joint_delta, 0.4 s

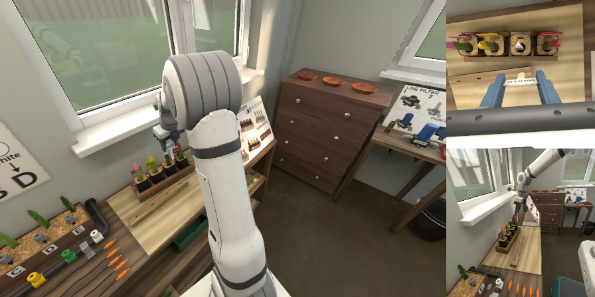R joints 10 18 103 8 44 -25, 609 -71 251, 27 6 -96, 18 -98 -1, 45. Torso joints 408. Camera -7 100 730, 63 -45 -64, -59 -81 0

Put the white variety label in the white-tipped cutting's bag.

R490564334474597566492
